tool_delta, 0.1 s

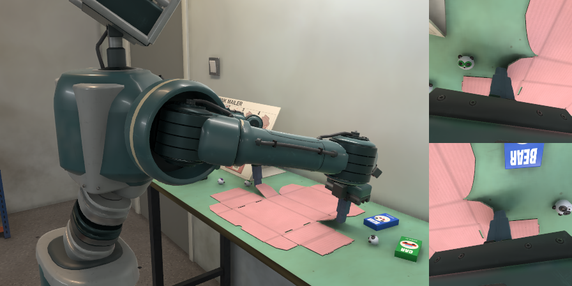R 345 472 990, -8 99 12, 56 14 -81, 0. L 145 473 1271, 8 99 -12, 58 -15 -80, 0. Base. Camera 504, 0 25 97, 100 1 0

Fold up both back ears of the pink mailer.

R500476489519499500500 L500524489481500500501 B500500500
